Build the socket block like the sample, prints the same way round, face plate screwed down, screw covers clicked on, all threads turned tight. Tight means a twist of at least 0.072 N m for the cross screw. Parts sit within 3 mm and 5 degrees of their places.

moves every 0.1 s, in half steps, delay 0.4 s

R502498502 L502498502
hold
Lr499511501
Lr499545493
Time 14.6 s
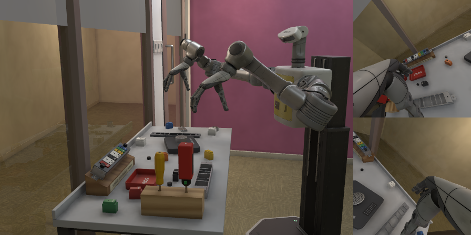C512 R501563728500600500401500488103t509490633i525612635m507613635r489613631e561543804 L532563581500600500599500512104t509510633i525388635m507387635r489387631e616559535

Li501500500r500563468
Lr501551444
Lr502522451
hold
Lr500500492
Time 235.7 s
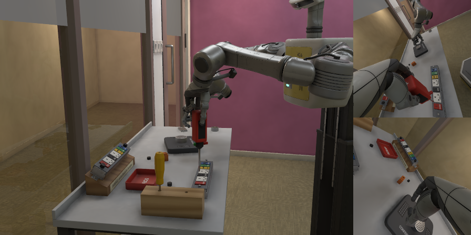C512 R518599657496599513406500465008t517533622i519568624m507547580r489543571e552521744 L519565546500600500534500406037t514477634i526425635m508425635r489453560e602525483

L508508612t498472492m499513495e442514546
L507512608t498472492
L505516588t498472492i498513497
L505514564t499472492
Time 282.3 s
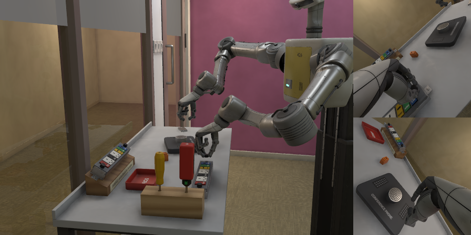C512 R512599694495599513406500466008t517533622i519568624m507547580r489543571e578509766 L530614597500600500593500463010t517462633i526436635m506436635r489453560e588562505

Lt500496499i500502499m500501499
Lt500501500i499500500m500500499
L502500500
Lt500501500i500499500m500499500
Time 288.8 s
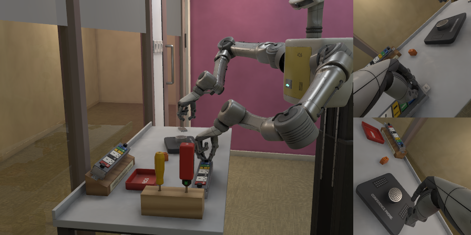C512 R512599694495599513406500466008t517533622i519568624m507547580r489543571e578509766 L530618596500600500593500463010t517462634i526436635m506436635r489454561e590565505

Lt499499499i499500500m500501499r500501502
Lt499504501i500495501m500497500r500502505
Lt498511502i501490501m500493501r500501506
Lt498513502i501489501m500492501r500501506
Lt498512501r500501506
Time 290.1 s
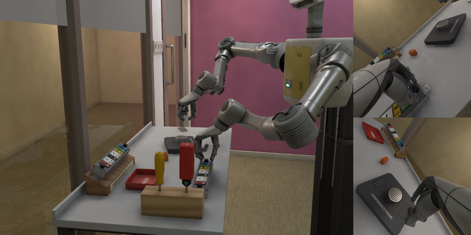C512 R512599694495599513406500466008t517533622i519568624m507547580r489543571e578509766 L530617596500600500593500463027t515471634i526428636m507428635r489457572e589564505

L537408504e481452490
L535420504e481456494
L526438503
L516458502
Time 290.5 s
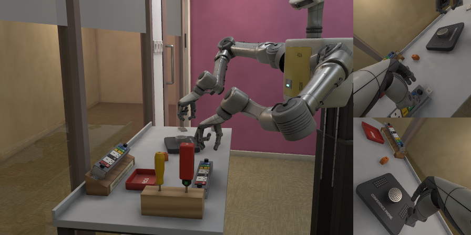C512 R512599694495599513406500466008t517533622i519568624m507547580r489543571e578509766 L533603597499600500593501463039t514477634i526422636m507422635r489457572e587558503

hold
hold
L504500498
L504498498
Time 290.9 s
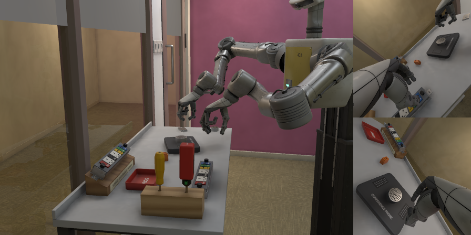C512 R512599694495599513406500466008t517533622i519568624m507547580r489543571e578510766 L539588598499600500593501463039t514477634i526422636m507422635r489457572e583549502

hold
hold
hold
hold
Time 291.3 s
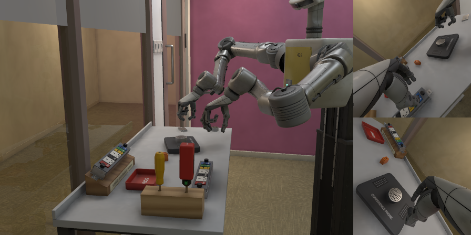C512 R512599694495599513406500466008t517533622i519568624m507547580r489543571e578510766 L540587598500600500593500463039t514477634i526422636m507422635r489457572e583548502

hold
hold
hold
hold
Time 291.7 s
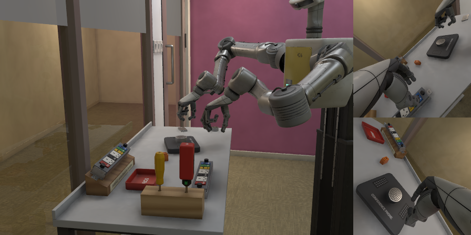C512 R512599694495599513406500466008t517533622i519568624m507547580r489543571e578510766 L540587598500600500593500463039t514477634i526422636m507422635r489457572e583548502

hold
hold
hold
hold
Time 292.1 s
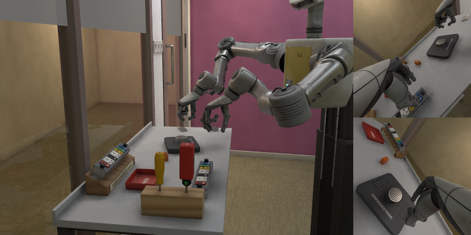C512 R512599694495599513406500466008t517533622i519568624m507547580r489543571e578510766 L540587598500600500593500463039t514477634i526422636m507422635r489457572e583548502

done
